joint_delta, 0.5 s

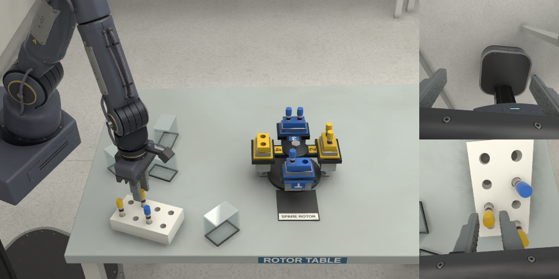R joints 76 13 -23 127 21 22 -32, 25 -489 86, 0 0 -100, -99 -10 0, 26. L joints -20 15 -4 90 -18 82 19, 434 186 362, 0 0 -100, 0 -100 0, 110. Torso joints 563. Base. Camera -719 -1106 1015, 67 38 -64, 45 -89 -5

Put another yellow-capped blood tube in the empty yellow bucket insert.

R509516511499518486485481 B500500500
